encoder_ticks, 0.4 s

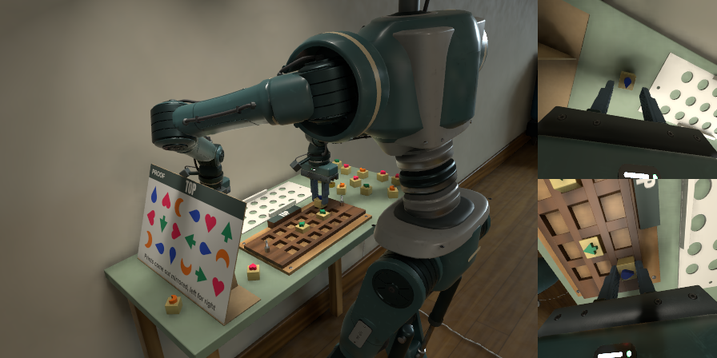R joints 37 33 -68 106 -134 89 155, 362 -114 52, 0 2 -100, 100 -2 0, 28. L joints 79 29 -114 78 76 -55 -113, 528 179 62, 15 2 -99, 17 -99 1, 46. Torso joints 459. Base. Camera -374 764 628, 68 -62 -40, -70 -71 -9
2465,2423,1270,3254,524,3066,3813,28,2947,2382,747,2937,2918,1423,760,46,459,0,0,2048

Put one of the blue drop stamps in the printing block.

2452,2420,1264,3234,510,3041,3805,26,2947,2381,747,2938,2918,1423,761,46,459,0,0,2048
